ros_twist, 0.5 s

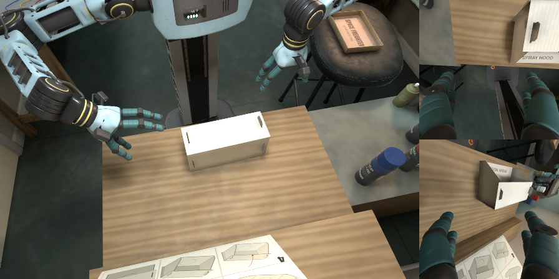R 418 -284 215, 20 63 -75, -3 77 63, 112, tips 19 -66 131, 19 66 131, -19 66 131, -19 -66 131. L 351 150 195, 0 0 -100, -10 -100 0, 112, tips 19 66 131, 19 -66 131, -19 -66 131, -19 66 131. Base. Camera 785 -223 801, -45 15 -88, 33 94 -1

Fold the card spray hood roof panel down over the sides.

finished: true
